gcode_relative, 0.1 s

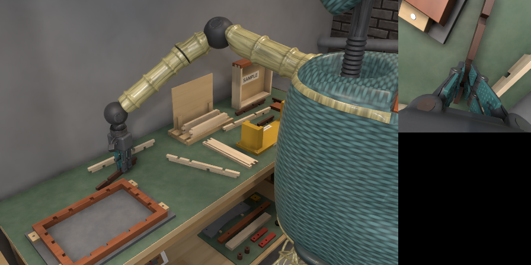R 818 13 27, -1 0 -100, 100 1 -1, 11. Base. Camera -78 879 876, 46 -73 -51, -85 -52 -2

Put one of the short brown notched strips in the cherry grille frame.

G91 G1 X-0.1 Y0.3 Z5.1 A0.0 B0.0 C0.0 S0.0
